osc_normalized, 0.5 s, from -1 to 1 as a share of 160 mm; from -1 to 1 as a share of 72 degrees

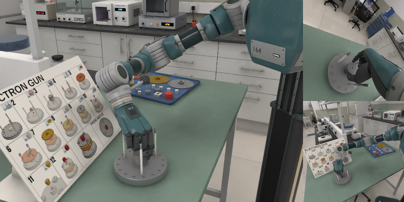R 532 6 61, 0 1 -100, -20 98 1, 28, tips 14 17 125, 16 76 126, 7 45 69, -10 42 62, -21 41 56. Base. Camera 805 635 523, -40 -82 -41, -90 44 -1

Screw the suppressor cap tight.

[0.000, 0.000, 0.000, 0.000, 0.000, 0.000, 1.00, -0.013, 0.136, -0.003, 0.027, -0.136, -0.023, 0.000, 0.000, 0.000, 0.000, 0.000, 0.000, 0.000, 0.000, 0.000, 0.000, 0.000, 0.000]
